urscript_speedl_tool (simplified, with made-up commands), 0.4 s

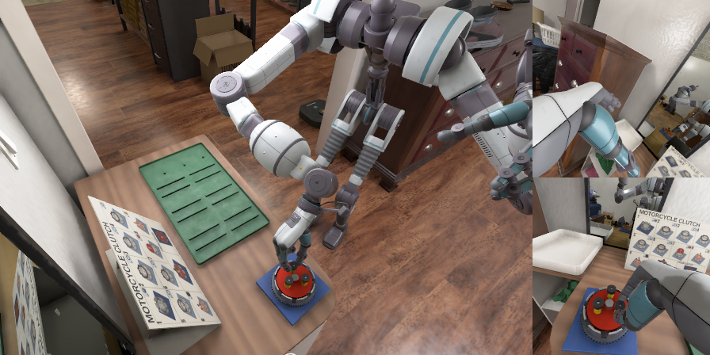R 120 808 412, 13 94 -32, -89 -4 -46, 7, tips 20 39 152, 24 76 155, 9 56 78. L 380 341 382, -82 54 -19, -17 9 98, 119, tips 21 14 152, 30 -130 154, 6 -130 154. Base. Camera 899, 4 73 68, 100 -5 0

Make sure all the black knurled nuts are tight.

right: speedl(in_tool([0.002, -0.002, -0.001, -0.17, -0.01, 0.50]), a=5)
right: rq_move(255)
right: set_thumb([0.001, 0.005, -0.002])
right: set_index([0.003, -0.002, -0.003])
right: set_middle([0.000, 0.000, 0.000])
left: speedl(in_tool([0.000, 0.000, 0.000, 0.00, 0.00, 0.00]), a=5)
left: rq_move(0)
left: set_thumb([0.000, 0.000, 0.000])
left: set_index([0.000, 0.000, 0.000])
left: set_middle([0.000, 0.000, 0.000])
set_base([0.000, 0.000, 0.000])
